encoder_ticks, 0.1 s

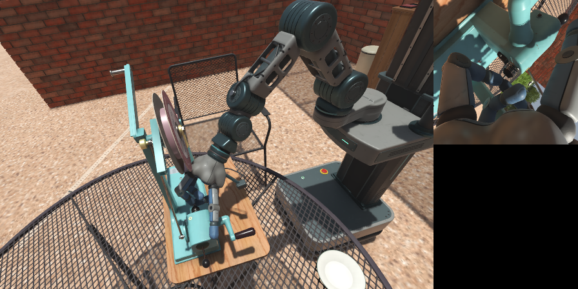R joints -12 4 33 108 -16 -10 -2, 772 203 133, 68 37 -63, 65 8 75, 0, tips 0 -21 128, 126 0 136, 0 -4 130, 24 0 98. Torso joints 507. Camera 717 528 633, -12 -73 -67, -96 25 -10
1916,2088,2426,3279,1869,1934,2025,0,0,-21,128,126,0,136,0,-4,130,24,0,98,507

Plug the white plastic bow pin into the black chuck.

1915,2088,2426,3279,1869,1934,2025,0,0,-20,127,126,0,135,0,-5,128,23,0,98,507
